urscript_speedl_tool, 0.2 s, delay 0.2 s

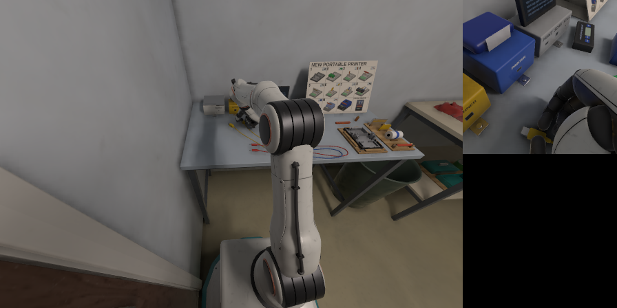R 72 551 778, -33 89 32, 92 23 32, 1, tips 25 50 155, 26 83 154, 9 61 105, -14 57 93, -30 56 83. Base. Camera 562, 0 73 68, 100 0 0

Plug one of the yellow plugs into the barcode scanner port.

speedl(in_tool([-0.004, 0.002, -0.001, -0.51, 0.00, -0.24]), a=5)
rq_move(250)
set_thumb([0.000, 0.000, 0.000])
set_index([0.000, 0.000, 0.000])
set_middle([0.000, 0.000, 0.000])
set_ring([0.000, 0.000, 0.000])
set_little([0.000, 0.000, 0.000])
set_base([0.000, 0.000, 0.00])
